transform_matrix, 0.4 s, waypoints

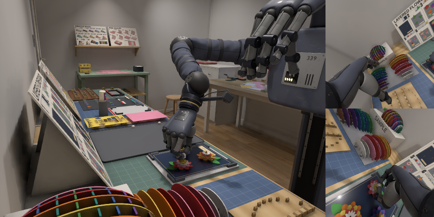R 570 -28 46, 0 0 -100, 88 47 0, 2, tips 18 34 106, 18 58 108, 6 44 67, -10 41 60, -21 40 55. L 563 206 315, 0 0 -100, -100 0 0, 96, tips 15 12 123, 21 -106 124, 4 -106 125, -13 -107 122, -28 -104 102. Base. Camera 896 445 345, -46 -85 -26, -88 48 2
right matrix: -0.470 0.882 -0.004 0.570 0.882 0.470 0.001 -0.028 0.003 -0.003 -1.000 0.046; gripper: 0.002; thumb: 0.018 0.034 0.106; index: 0.018 0.058 0.108; middle: 0.006 0.044 0.067; ring: -0.010 0.041 0.060; little: -0.021 0.040 0.055
left matrix: 0.000 -1.000 -0.001 0.563 -1.000 0.000 0.000 0.206 0.000 0.001 -1.000 0.315; gripper: 0.096; thumb: 0.015 0.012 0.123; index: 0.021 -0.106 0.124; middle: 0.004 -0.106 0.125; ring: -0.013 -0.107 0.122; little: -0.028 -0.104 0.102
base: 0.000 0.000 0.000

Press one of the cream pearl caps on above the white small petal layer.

right matrix: -0.471 0.882 -0.003 0.570 0.882 0.471 0.004 -0.028 0.005 -0.001 -1.000 0.044; gripper: 0.000; thumb: 0.017 0.034 0.106; index: 0.018 0.056 0.106; ring: -0.010 0.042 0.060
base: 0.000 0.000 0.001
